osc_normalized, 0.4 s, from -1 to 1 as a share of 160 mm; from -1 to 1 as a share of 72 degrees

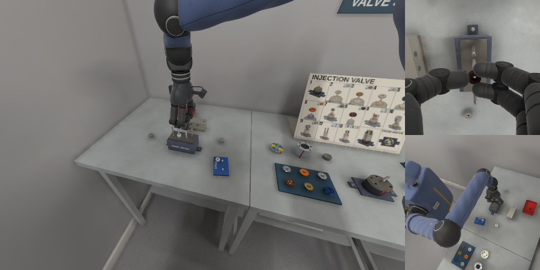R 613 96 130, 0 0 -100, -95 30 0, 4, tips 0 -16 158, 15 10 160, -15 11 160. Base. Head 3 40. Camera 141 2 478, 76 4 -65, 5 -100 0

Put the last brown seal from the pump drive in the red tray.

[0.272, 0.055, 0.026, 0.001, 0.001, 0.057, 1.00, 0.000, 0.000, 0.000, 0.000, 0.000, 0.000, 0.000, 0.000, 0.000, 0.000, 0.000, 0.000, 0.000, 0.000]
